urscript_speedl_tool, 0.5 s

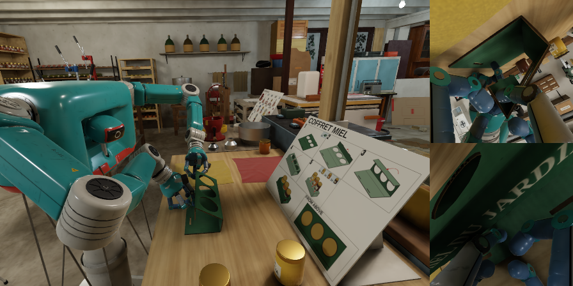R -85 406 617, 61 79 7, -78 61 -10, 6, tips 0 0 124, 19 0 91, 0 19 91, -20 0 91. L -75 358 711, 9 45 -89, 97 18 19, 0, tips 0 1 117, 19 0 91, 0 -11 120, -19 0 91. Base. Camera 1219, -1 31 95, 100 3 0

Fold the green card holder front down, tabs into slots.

speedl(in_tool([0.000, 0.000, 0.000, 0.00, 0.00, 0.00]), a=5) # right
rq_move(255) # right
set_thumb([0.000, 0.002, 0.000]) # right
set_index([0.000, 0.000, 0.000]) # right
set_middle([0.000, 0.000, 0.000]) # right
set_ring([0.000, 0.000, 0.000]) # right
speedl(in_tool([0.003, -0.004, 0.002, -0.04, 0.00, 0.11]), a=5) # left
rq_move(255) # left
set_thumb([0.000, 0.000, 0.000]) # left
set_index([0.000, 0.000, 0.000]) # left
set_middle([0.000, 0.000, 0.000]) # left
set_ring([0.000, 0.000, 0.000]) # left
set_base([0.000, 0.000, 0.000])
